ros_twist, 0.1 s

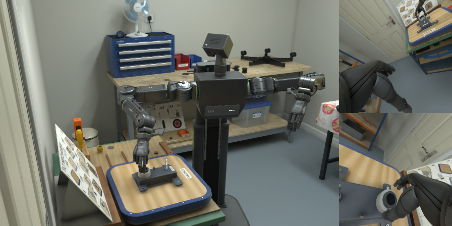R 466 -448 151, 0 -2 -100, 97 -26 0, 64, tips 13 1 105, 20 78 105, 5 78 105, -9 34 55, -18 34 49. L 430 251 292, 0 0 -100, -71 70 0, 81, tips 13 10 103, 18 -89 104, 3 -90 105, -11 -90 102, -24 -88 86. Base. Camera 1708 -471 890, -93 10 -36, 12 99 -1

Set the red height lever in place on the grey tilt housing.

right_twist: {linear: {x: 0.001, y: 0.004, z: 0.003}, angular: {x: 0.00, y: 0.00, z: 0.00}}
right_gripper: {position: 0.065}
right_thumb: {thumb_x: 0.000, thumb_y: 0.000, thumb_z: 0.000}
right_index: {index_x: 0.000, index_y: 0.000, index_z: 0.000}
right_middle: {middle_x: 0.000, middle_y: 0.000, middle_z: 0.000}
right_ring: {ring_x: 0.000, ring_y: 0.000, ring_z: 0.000}
right_little: {little_x: 0.000, little_y: 0.000, little_z: 0.000}
left_twist: {linear: {x: 0.000, y: 0.000, z: 0.000}, angular: {x: 0.00, y: 0.00, z: 0.00}}
left_gripper: {position: 0.081}
left_thumb: {thumb_x: 0.000, thumb_y: 0.000, thumb_z: 0.000}
left_index: {index_x: 0.000, index_y: 0.000, index_z: 0.000}
left_middle: {middle_x: 0.000, middle_y: 0.000, middle_z: 0.000}
left_ring: {ring_x: 0.000, ring_y: 0.000, ring_z: 0.000}
left_little: {little_x: 0.000, little_y: 0.000, little_z: 0.000}
cmd_vel: {linear: {x: 0.000, y: 0.000}, angular: {z: 0.00}}
